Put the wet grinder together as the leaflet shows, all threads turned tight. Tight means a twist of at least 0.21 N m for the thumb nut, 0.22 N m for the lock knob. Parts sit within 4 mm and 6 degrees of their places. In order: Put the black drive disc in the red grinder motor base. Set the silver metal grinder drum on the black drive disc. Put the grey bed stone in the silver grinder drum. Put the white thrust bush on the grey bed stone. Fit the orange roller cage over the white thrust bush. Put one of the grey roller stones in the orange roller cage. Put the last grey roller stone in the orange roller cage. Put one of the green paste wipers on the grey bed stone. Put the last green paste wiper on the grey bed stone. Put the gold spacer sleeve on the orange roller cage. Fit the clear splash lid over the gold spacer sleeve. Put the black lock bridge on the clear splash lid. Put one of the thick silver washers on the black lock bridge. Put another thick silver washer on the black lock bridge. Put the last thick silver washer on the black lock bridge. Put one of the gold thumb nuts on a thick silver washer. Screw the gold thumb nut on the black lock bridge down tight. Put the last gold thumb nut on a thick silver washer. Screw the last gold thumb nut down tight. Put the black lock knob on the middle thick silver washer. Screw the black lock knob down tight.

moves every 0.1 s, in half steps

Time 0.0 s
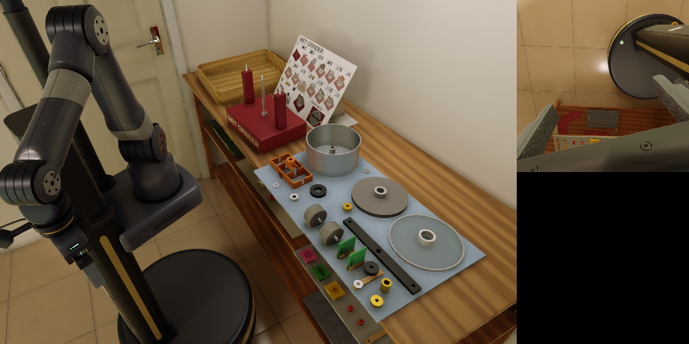C541 R399646352500600500429500570110e402551428

R502500501
B501499495
B505496481
B510491464
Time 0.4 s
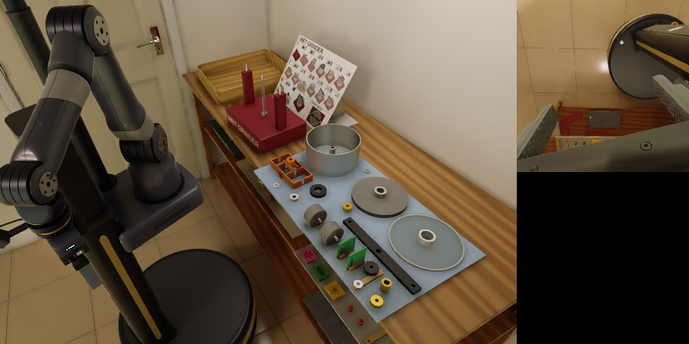C541 R397646352501600500431500573110e403551428

R503498502 B514487449
B516485440
B517484435
B516485438
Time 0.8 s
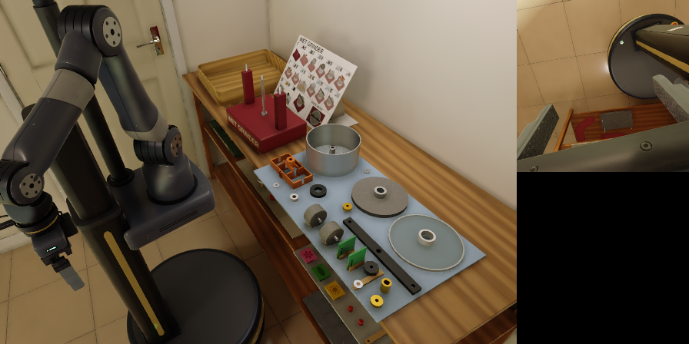C541 R390646353500600500446500584110e410551427

B514487447
B511490460
B506495477
hold
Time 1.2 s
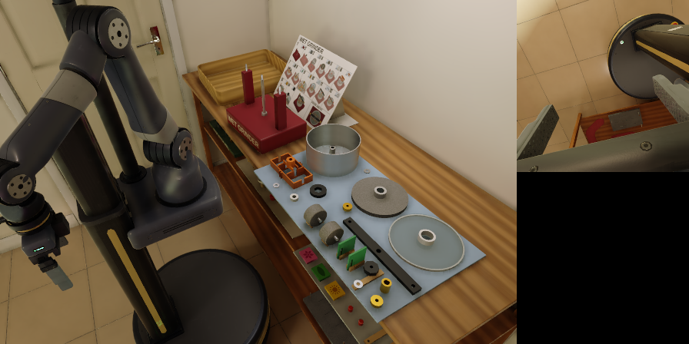C541 R386646354500600500455500589110e414551425

hold
hold
hold
R507490505
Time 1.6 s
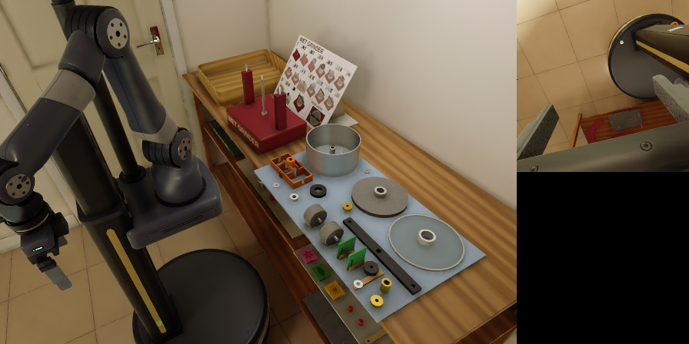C541 R386646354501600500454500589110e414551425

R517484511499502502500
R538494526497506505500
R558508539496510509496
R574516551496512509500
